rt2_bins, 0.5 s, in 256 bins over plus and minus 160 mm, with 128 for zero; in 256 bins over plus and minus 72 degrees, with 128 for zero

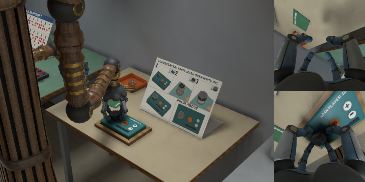R 406 57 70, 0 0 -100, -97 -24 0, 68, tips 0 -44 179, 44 0 179, -1 44 179, -44 0 179. L 355 341 162, 48 17 -86, -84 -17 -51, 72, tips 0 46 179, 46 0 179, 0 -46 179, -46 0 179. Base. Camera -458 -1544 1286, 46 73 -51, 84 -54 -2

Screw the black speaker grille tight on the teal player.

0 128 128 128 128 128 128 180 128 133 128 124 128 128 129 125 128 132 128 128 128 128 128 128 128 128 161 128 128 128 128 128 128 128 128 128 128 128 128 128 128 128
